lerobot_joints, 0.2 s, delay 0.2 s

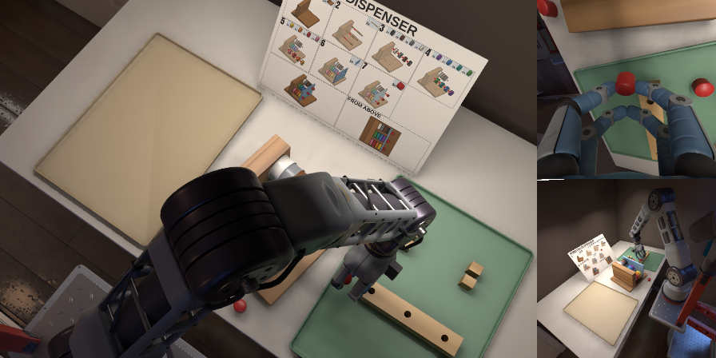R joints 30 29 112 -11 55 -11, 667 -253 87, -31 0 -95, 93 -20 -31, 20, tips 19 -19 147, 18 17 146, -18 6 144, -18 -6 144. Torso joints 342. Base. Camera 414 -245 1124, 30 22 -93, 57 -82 -1
{"j1.pos": 29.8, "j2.pos": 29.0, "j3.pos": 112.0, "j4.pos": -10.9, "j5.pos": 55.4, "j6.pos": -10.7, "grip.pos": 16, "thumb_x.pos": 18.5, "thumb_y.pos": -19.1, "thumb_z.pos": 146.7, "index_x.pos": 18.4, "index_y.pos": 16.8, "index_z.pos": 146.4, "middle_x.pos": -18.4, "middle_y.pos": 5.8, "middle_z.pos": 143.5, "ring_x.pos": -18.4, "ring_y.pos": -5.9, "ring_z.pos": 143.5, "t1.pos": 341.8, "forward.pos": 0.0, "left.pos": 0.0, "turn_left.pos": 0.0}

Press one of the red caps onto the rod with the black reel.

{"j1.pos": 35.0, "j2.pos": 32.4, "j3.pos": 105.4, "j4.pos": 8.0, "j5.pos": 64.2, "j6.pos": -27.7, "grip.pos": 4, "thumb_x.pos": 18.5, "thumb_y.pos": -9.6, "thumb_z.pos": 143.3, "index_x.pos": 18.4, "index_y.pos": 4.3, "index_z.pos": 141.9, "middle_x.pos": -18.4, "middle_y.pos": 1.2, "middle_z.pos": 141.4, "ring_x.pos": -18.4, "ring_y.pos": -2.0, "ring_z.pos": 142.6, "t1.pos": 341.8, "forward.pos": 0.0, "left.pos": 0.1, "turn_left.pos": 0.0}
